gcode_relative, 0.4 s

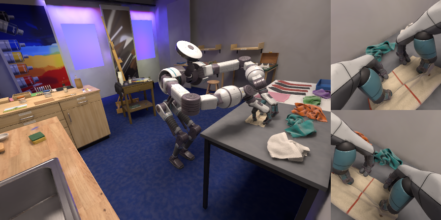R 777 77 823, -2 14 -99, 99 13 0, 40, tips 22 29 153, 30 88 155, 6 90 155. L 775 198 823, -3 -14 -99, -99 16 1, 36, tips 21 -30 153, 30 -86 155, 6 -87 154. Base. Camera 1107 -1068 1407, -72 57 -41, 65 76 -8

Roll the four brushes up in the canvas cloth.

T1 G91 G1 X-1.0 Y-0.2 Z-0.3 A0.0 B0.0 C0.0 S45.8
T1 M100 (thumb) -0.1 -3.5 -0.1
T1 M100 (index) 0.0 3.7 0.0
T1 M100 (middle) 0.0 3.1 0.2
T2 G91 G1 X-1.3 Y-0.2 Z-0.1 A0.0 B0.0 C0.0 S43.6
T2 M100 (thumb) -0.1 4.8 0.0
T2 M100 (index) 0.0 -4.9 0.0
T2 M100 (middle) 0.1 -4.9 1.0
